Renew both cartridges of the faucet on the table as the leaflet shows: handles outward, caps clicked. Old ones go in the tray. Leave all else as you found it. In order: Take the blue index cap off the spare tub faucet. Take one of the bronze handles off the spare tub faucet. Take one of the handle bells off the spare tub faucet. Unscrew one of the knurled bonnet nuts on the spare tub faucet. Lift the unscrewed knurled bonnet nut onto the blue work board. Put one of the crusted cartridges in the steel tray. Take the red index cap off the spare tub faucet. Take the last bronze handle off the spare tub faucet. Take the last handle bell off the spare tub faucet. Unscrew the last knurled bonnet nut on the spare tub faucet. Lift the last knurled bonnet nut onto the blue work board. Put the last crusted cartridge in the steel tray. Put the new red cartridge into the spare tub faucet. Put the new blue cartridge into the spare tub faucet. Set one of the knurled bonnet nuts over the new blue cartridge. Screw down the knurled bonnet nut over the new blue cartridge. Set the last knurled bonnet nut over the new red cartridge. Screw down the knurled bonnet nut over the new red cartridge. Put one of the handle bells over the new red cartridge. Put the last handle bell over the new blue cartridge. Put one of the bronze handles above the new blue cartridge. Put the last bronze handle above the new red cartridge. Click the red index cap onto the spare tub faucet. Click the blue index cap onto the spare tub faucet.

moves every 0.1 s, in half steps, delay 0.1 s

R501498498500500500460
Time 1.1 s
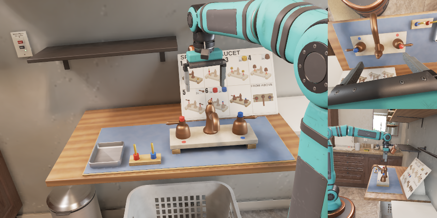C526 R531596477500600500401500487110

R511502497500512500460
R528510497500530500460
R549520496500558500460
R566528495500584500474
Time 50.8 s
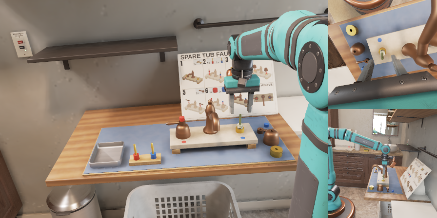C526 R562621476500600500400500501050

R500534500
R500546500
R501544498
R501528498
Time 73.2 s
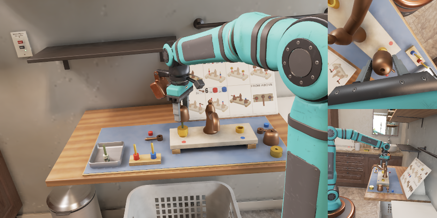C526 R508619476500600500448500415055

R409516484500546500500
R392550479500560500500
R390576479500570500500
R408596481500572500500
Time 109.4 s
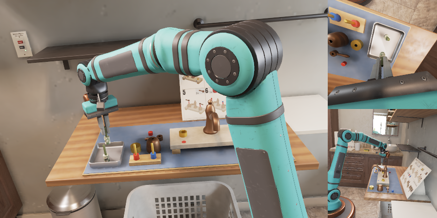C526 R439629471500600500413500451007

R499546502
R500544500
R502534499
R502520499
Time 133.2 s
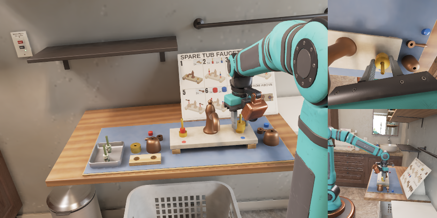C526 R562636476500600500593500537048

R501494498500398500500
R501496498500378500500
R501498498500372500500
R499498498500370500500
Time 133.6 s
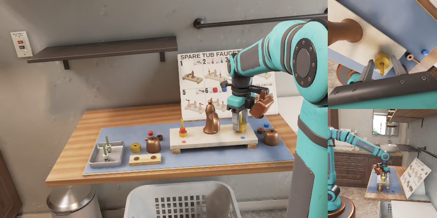C526 R562636476500600500555500584048

R499496498500370500500
R499496498502368501500
R501498498502368501500
R501498498500370500500
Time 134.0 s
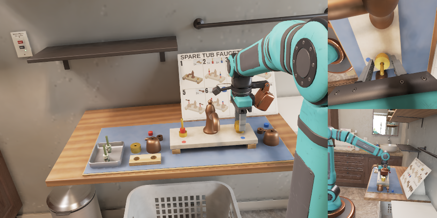C526 R562636476500600500478500597048

R501498498500370500500
R501498498500370500500
R501498498500368500500
R501498498500370500500
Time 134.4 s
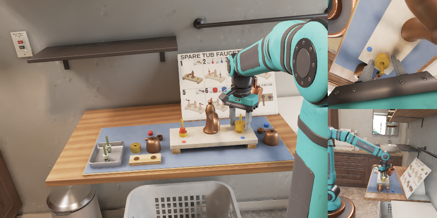C526 R562636476500600500415500552048

R500498500500370500500
R501498498499370502500
R501498498499376502500
R501496498499414502500
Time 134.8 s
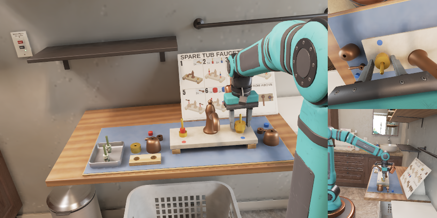C526 R562636476500600500403500475048

R499496498502456501500
hold
R499498498
hold
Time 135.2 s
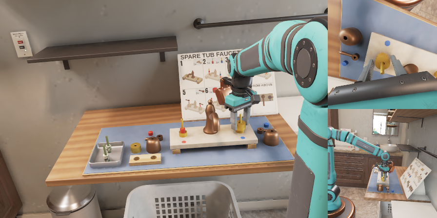C526 R562636476500600500414500448048

R500498500500504500460
R501498498500516500460
R501498498500536500460
R501498498500570500490
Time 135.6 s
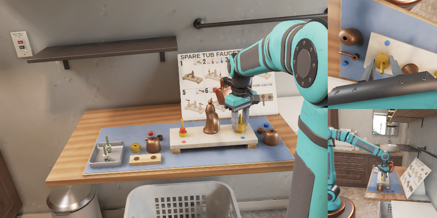C526 R562636476500600500412500453037

R501498498500602500490
R501498498500622500490
R501498498500630500500
R501498498500630500500
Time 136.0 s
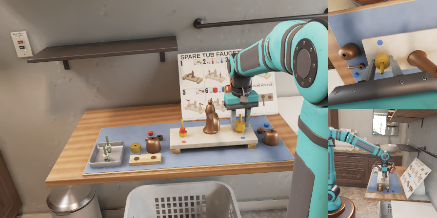C526 R562636476500600500401500512037

R501498498500630500500
R501498498500630500500
R501498498500632500500
R501498498500632500500
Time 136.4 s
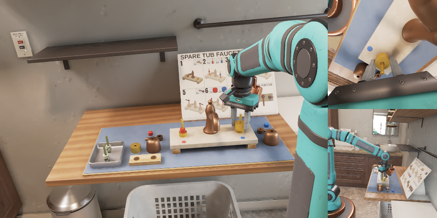C526 R562636476500600500439500579037

R498498499500630500500
R498498499500630500500
R498498499500630500500
R500498500500632500500
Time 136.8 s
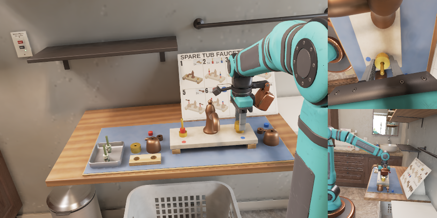C526 R562636476500600500515500599037

R500498500500632500500
R500498500500630500500
R500498500500622500500
R500496500500586500500
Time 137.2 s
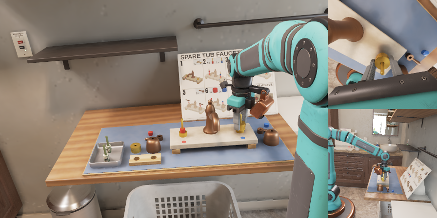C526 R562636476500600500581500558037

R500496500500544500500
hold
hold
hold
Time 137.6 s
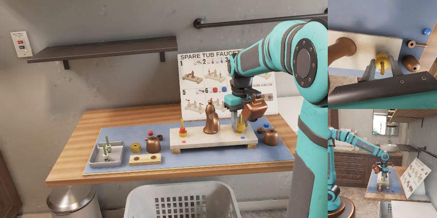C526 R562636476500600500594500533037

R500496500500484500511
R500496500500464500500
R500496500500428500500
R501498498500398500500
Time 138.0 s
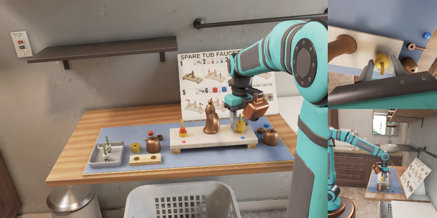C526 R562636476500600500587500550048

R499498498500376500500
R499498498502370501500
R499498498502370501500
R501498498502370501500
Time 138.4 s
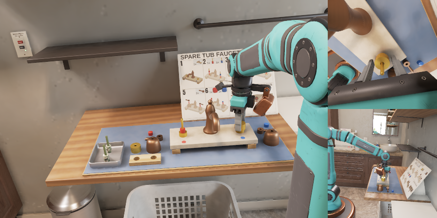C526 R562636476500600500527500596048

R501498498500370500500
R500498500500368500500
R501498498500368500500
R501498498502370501500
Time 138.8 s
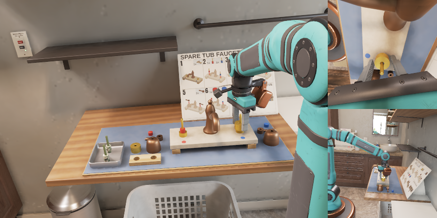C526 R562636476500600499450500586048

R501498498502370501500
R501498498502370501500
R501498498500368500500
R501498498500370500500
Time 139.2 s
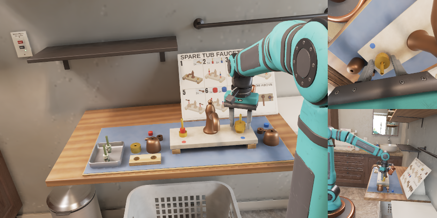C526 R562636476500600500403500524048

R499498498500370500500
R499498498500378500500
R501496498500414500500
R500496500500456500500
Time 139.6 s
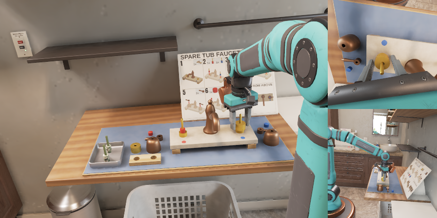C526 R562636476500600500411500454048

hold
hold
hold
R501498498502516501460
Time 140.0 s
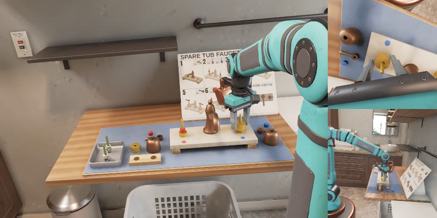C526 R562636476500600500414500449048

R501498498502536501460
R501498498500572500463
R501498498500602500500
R501498498500622500500
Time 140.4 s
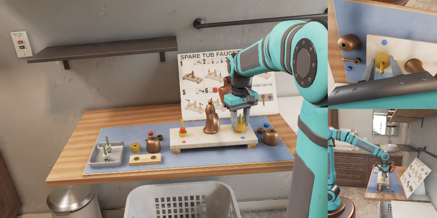C526 R562636476500600500402500483037

R501498498500630500500
R501498498500630500500
R501498498500630500500
R499498498500630500500
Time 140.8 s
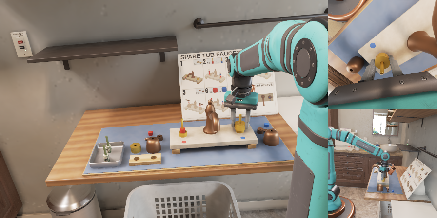C526 R562636476500600500418500558037

R499498498500632500500
R499498498500632500500
R499498498500632500500
R498498499500630500500
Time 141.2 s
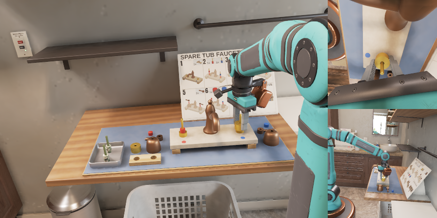C526 R562636476500600500485500599037

R498498499500630500500
R498498499500630500500
R498498499500630500500
R498498499500630500500
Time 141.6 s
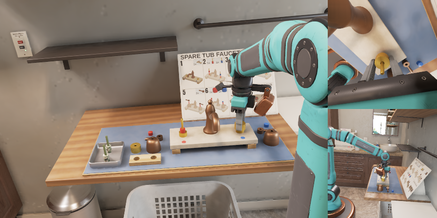C526 R562636476500600500561500580037

R500498500500624500500
R500498500500588500500
hold
hold
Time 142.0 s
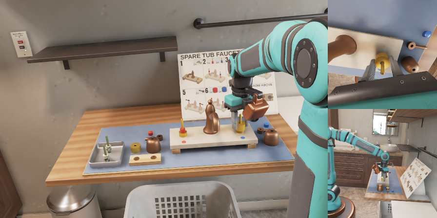C526 R562636476500600500594500533037

hold
hold
R500496500500484500511
R499496502500464500500
R500498500500428500500
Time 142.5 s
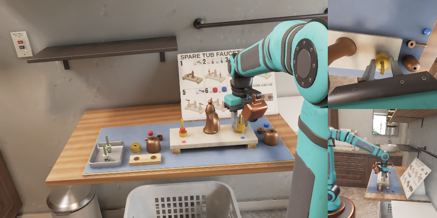C526 R562636476500600500593500537048

R501498498500398500500
R499498498500376500500
R499496498500370500500
R499498498500368500500
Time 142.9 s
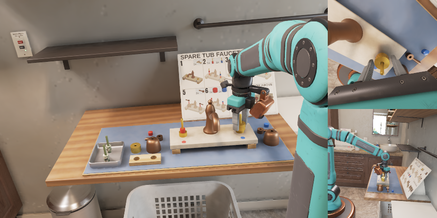C526 R562636476500600500555500584048

R501498498502370501500
R501498498502370501500
R501498498502370501500
R501498498501370498500
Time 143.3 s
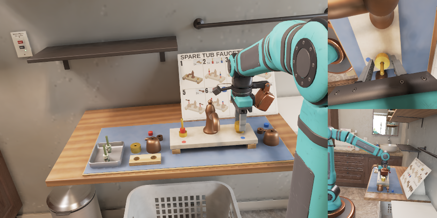C526 R562636476500600500478500598048

R501498498500370500500
R500498500500368500500
R500498500500368500500
R499498498502370501500
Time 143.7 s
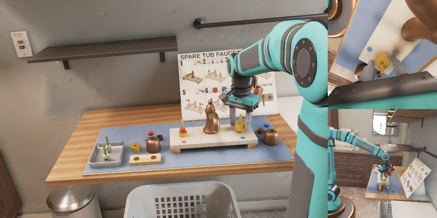C526 R562636476500600499414500552048

R499498498502370501500
R501496498500370500500
R501498498500376500500
R501498498500414500500
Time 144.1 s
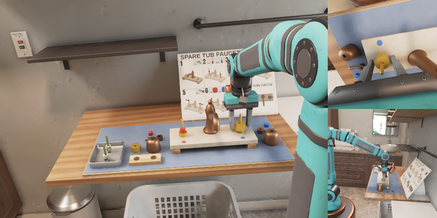C526 R562636476501600500403501475048

R501498498499456502500
hold
hold
hold
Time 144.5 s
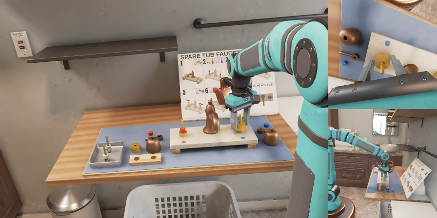C526 R562636476500600500414500448048

R499498498500516500460
R501498498500536500460
R501498498500572500460
R501498498501602498500
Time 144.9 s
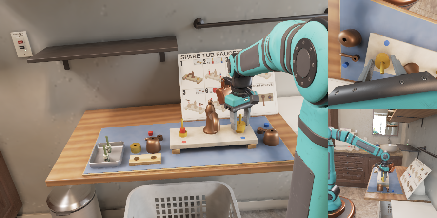C526 R562636476500600500408500460048

R499498498501622498500
R499498498501628498500
R501498498500630500463
R501498498500632500500
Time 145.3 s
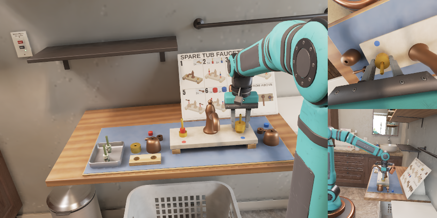C526 R562636476500600500405500531037

R501498498500632500500
R501496498501632498500
R501496498501630498500
R500496500501630498500
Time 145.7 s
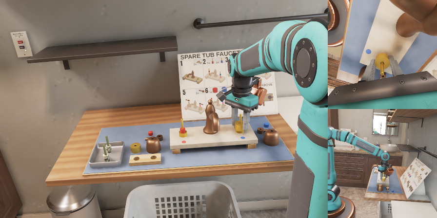C526 R562636476500600500457500590037

R500496500500630500500
R500496500500630500500
R500496500500630500500
R500496500500632500500
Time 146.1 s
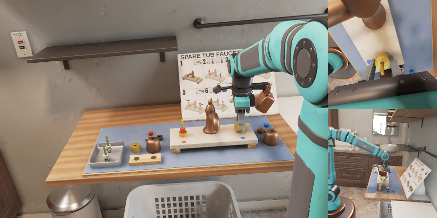C526 R562636476500600500534500594037

R500496500500632500500
R500496500500624500500
R500496500500586500500
R500496500500544500500
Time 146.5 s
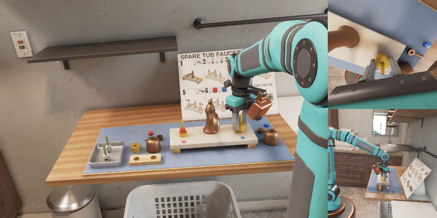C526 R562636476500600500590500543037

hold
hold
hold
R500496500500484500511
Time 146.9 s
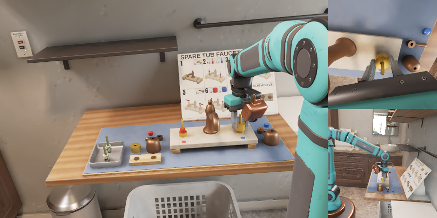C526 R562636476500600500595500532037

R500496500500462500500
R500496500500426500500
R501498498500396500500
R501498498500378500500
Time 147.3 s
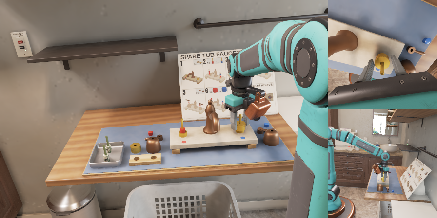C526 R562636476500600500576500564048

R501498498500372500500
R499498498500370500500
R499498498500368500500
R499498498502368501500
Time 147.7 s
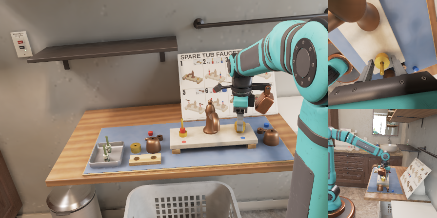C526 R562636476500600499508501600048

R501498498502370501500
R501498498502370501500
R501496498500370500500
R501498498500370500500
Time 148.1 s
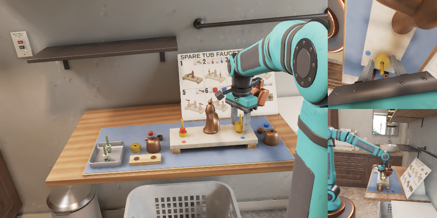C526 R562636476500600500434500575048

R501498498500370500500
R501498498500370500500
R501498498502368501500
R501498498502368501500
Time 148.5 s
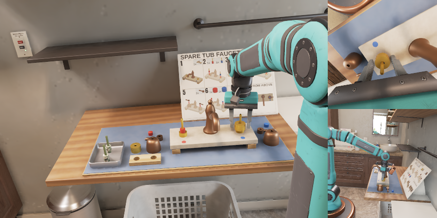C526 R562636476500600500400500505048

R501498498500376500500
R498496499500414500500
hold
hold
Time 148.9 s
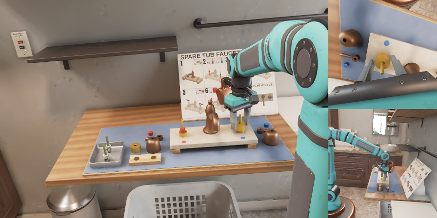C526 R562636476500600500414500449048

R501498498
R501498498500500500500
hold
R501498498500502500460
R501498498500516500460
R501498498500536500460
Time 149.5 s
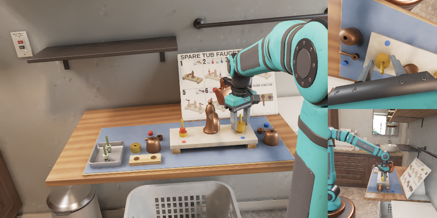C526 R562636476500600500414500449039

R501498498500570500490
R501498498500602500490
R501498498500622500490
R501498498500630500500
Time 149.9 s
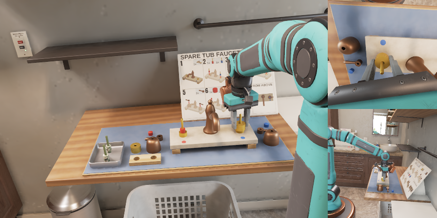C526 R562636476500600500400500492037

R501498498500630500500
R501498498500630500500
R501498498500630500500
R501498498500632500500
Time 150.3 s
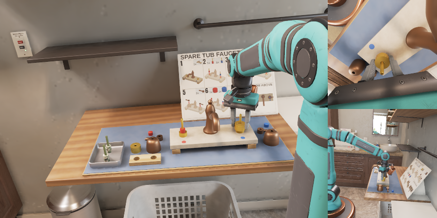C526 R562636476500600500425500566037

R501498498500632500500
R501498498500630500500
R500498500500630500500
R500498500500630500500
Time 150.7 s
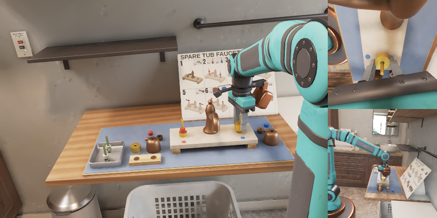C526 R562636476500600500495500600037

R500498500500632500500
R500498500500632500500
R500496500500630500500
R500496500500622500500
